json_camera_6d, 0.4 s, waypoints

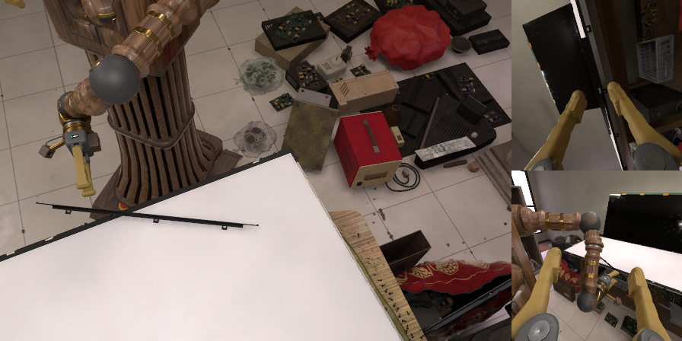R -527 -307 992, 80 55 -21, -59 77 -24, 100. L -383 35 1095, 26 90 -34, -10 38 92, 35. Camera 1033, 4 -51 -86
{"right": {"position": [-0.527, -0.307, 0.992], "rotation": [-0.032, -0.316, -0.948, -0.593, 0.769, -0.237], "gripper": 0.100}, "left": {"position": [-0.383, 0.035, 1.095], "rotation": [-0.961, 0.204, -0.185, -0.097, 0.376, 0.921], "gripper": 0.035}}

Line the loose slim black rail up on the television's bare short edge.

{"right": {"position": [-0.527, -0.306, 0.992], "rotation": [-0.031, -0.317, -0.948, -0.593, 0.769, -0.238], "gripper": 0.100}, "left": {"position": [-0.388, 0.040, 1.099], "rotation": [-0.941, 0.264, -0.211, -0.045, 0.521, 0.852], "gripper": 0.035}}
